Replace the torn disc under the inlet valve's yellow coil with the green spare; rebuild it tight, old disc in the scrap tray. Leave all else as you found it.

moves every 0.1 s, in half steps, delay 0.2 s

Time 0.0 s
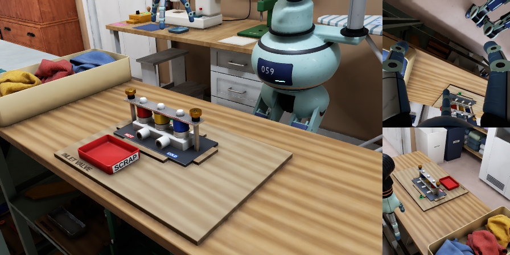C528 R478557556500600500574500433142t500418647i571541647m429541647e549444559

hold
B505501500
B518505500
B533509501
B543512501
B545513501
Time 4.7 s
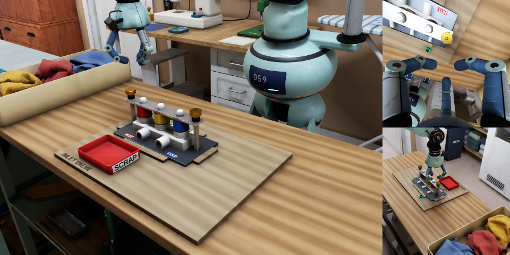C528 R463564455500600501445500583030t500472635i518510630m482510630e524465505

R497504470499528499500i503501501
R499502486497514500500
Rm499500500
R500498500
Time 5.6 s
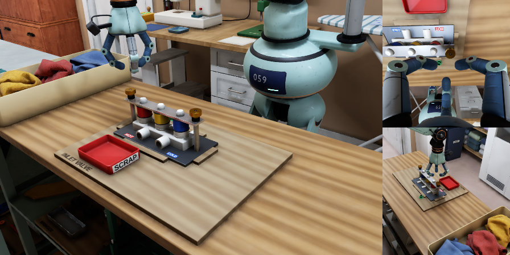C528 R462565448500600500467500594036t500474633i523513633m478513632e522470501

R490564502
R496554502
R500538500
R501520499
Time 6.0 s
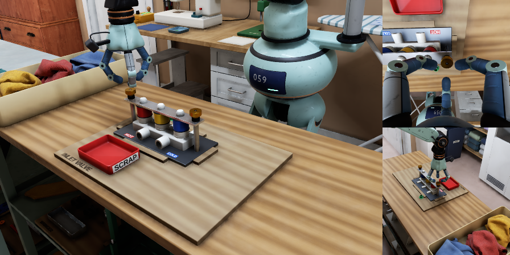C528 R459577449500600500467500595036t500474633i523513633m478513632e518475499

hold
R500500500
Rt500505500i496498500m504498500
hold
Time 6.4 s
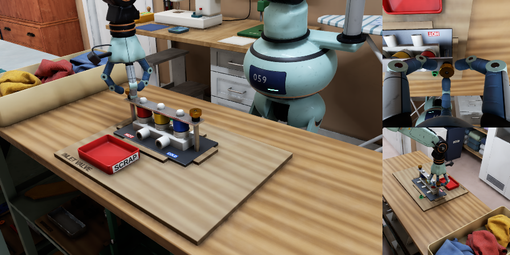C528 R460581449500600500467500595036t500474633i523513633m478513632e517476498

Rt500505500i496498500m504498500
Rt500503500i496498500m504498500
Rt500503500i496498500m504498500
Rt500503500i496498500m504497500
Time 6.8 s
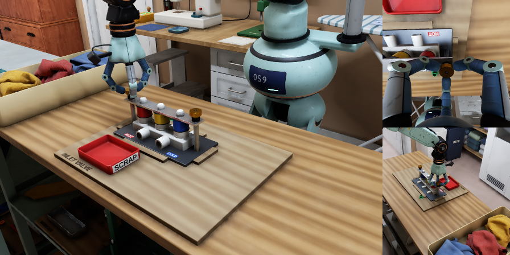C528 R459581449500600500467500595026t500479633i518511633m482511632e517476498

Rt500504500i500500499m499500500
Rt500501499i497498498m503498498
Rt500505496i490494494m509495494
Rt500509493i484491489m515491489
Rt500510493i484491488m516491488
Rm516492489
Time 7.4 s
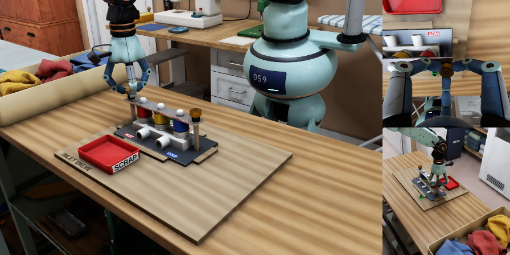C528 R459581449500600500467500595021t500482632i516509632m484509632e517476498

Ri485491489m515493490
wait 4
R500496500
hold
hold
R501496499501450499500
R501494499500402497500m516494490
R501494499499384499500
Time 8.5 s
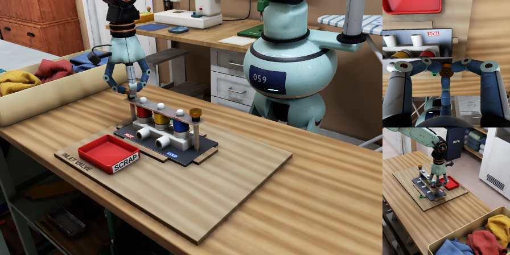C528 R459581449500600501454499589019t500483632i516509632m484508632e517477498

R501494499500380500500
R501494499500380500500
R501494499500382500500
R501494499500382500500
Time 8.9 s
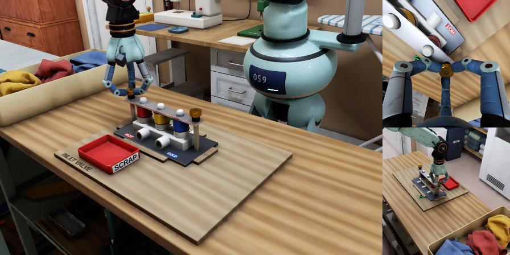C528 R459581449500600501405500532019t500483632i516509632m484508632e517477498

R501494499500380500500
R501494499500382500500
R503494497500380500500m517495489
R503494497500384500500
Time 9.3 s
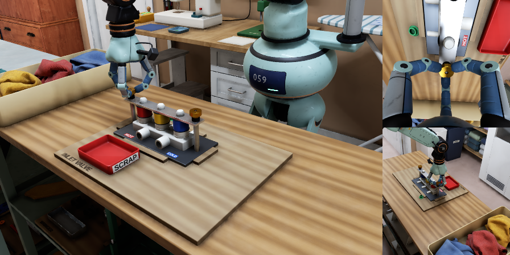C528 R459581449500600500415500447019t500483632i516509632m484508632e517476498

R503494497500382500500
R503494497500382500500
R504494498500382500500
R503494500500382500500
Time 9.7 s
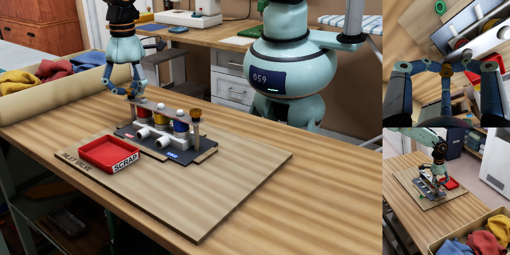C528 R459581449500600500498500400020t500482632i516509632m484508632e517476499

R503494500500380500500
R503494500500382500500
R503494500500382500500
R503494500500382500500
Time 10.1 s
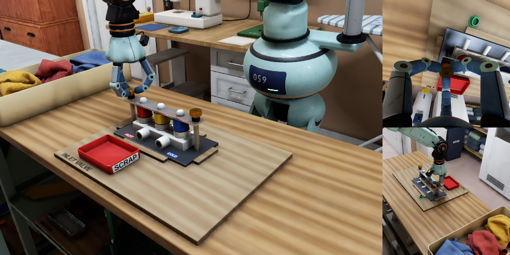C528 R459581449500600500576500435019t500482632i516509632m484509632e517476499

R503494500500382500500
R503494500500382500500
R501494501499388501500t500507495i488493492m512496492
R501494501499430501500t500503499i496498498m505498498
